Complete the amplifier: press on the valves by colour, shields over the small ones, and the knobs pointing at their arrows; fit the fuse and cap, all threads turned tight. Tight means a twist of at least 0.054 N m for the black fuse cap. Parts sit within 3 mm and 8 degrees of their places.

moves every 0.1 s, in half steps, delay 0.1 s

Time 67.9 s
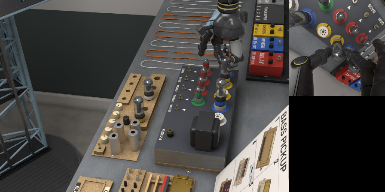C536 R549682538501600500460500591023t500477675i530595676m500523677r470596676e445564548

R499502501
R499496501
hold
hold
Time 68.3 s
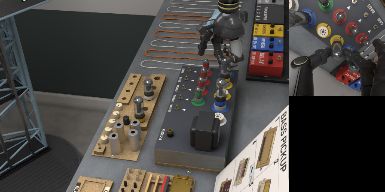C536 R549681538500600500460500591023t500476675i530595676m500522677r470595676e445563548

Rt500514495m500478492
R500500500t500501500m500499500
Rt500499500m500501500
R500498500
R500484500t500500499
R499468501
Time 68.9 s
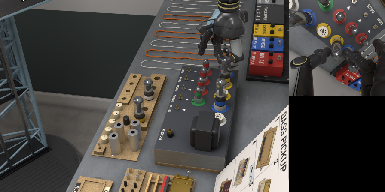C536 R549681538500600500460500591028t500474676i530595676m500525678r470595676e445563548

R494450500t500498499m500502499
R486446500t500494500i500511494m500506500r500511495
R458460501500504500500t500493500i500517491r500520489
R426482502500508500500t500495501i500517490r500520488
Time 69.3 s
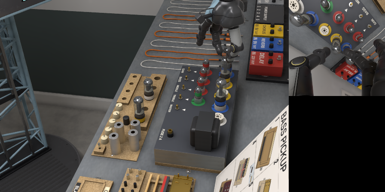C536 R547672538500600500460500592034t500470675i530600673m500528677r470601673e443558549

R402502501500510500500i500515490r500516489e446422496
R392512500500510500500i500513490r500511491
R390520503501512501500i500510492r500507494
R390520503501512501500i500506495
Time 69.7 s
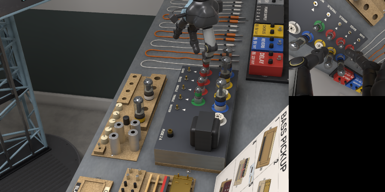C536 R524673539501600499468501595040t500467676i530621660m500530678r470622659e429539548

R388520502501512501500r500502498
R390520503501510501500i500502499
R391526504501510501500r500501499
R395530503500510503500
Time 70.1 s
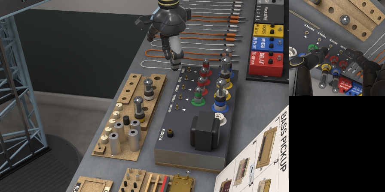C536 R502678539501600500475501597040t500467676i530625657m500530678r470624657e419529547

R415538502500508503500
R439542500501506501500
R469540501
R490528499
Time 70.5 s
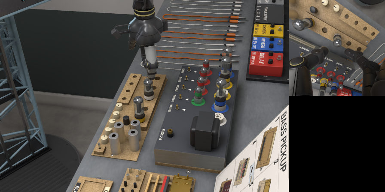C536 R488686540500600500480500598040t500467676i530625657m500530678r470624657e416527547

R500514500
hold
hold
hold
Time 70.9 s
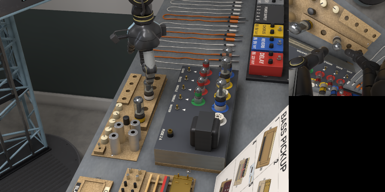C536 R488688540500600500480500598040t500467676i530625657m500530678r470624657e417528546

R500510500500504500500
R500522500500506500500
R500536500500506500500
R500544500
